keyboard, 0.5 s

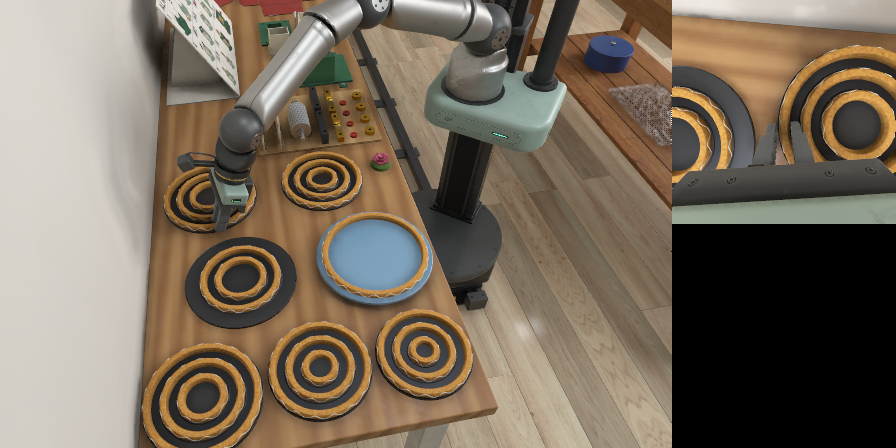R -242 780 703, -32 94 -13, -37 0 93, 17. Camera 1621, 0 75 67, 100 0 0

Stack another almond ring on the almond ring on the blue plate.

> r5 w1 x9
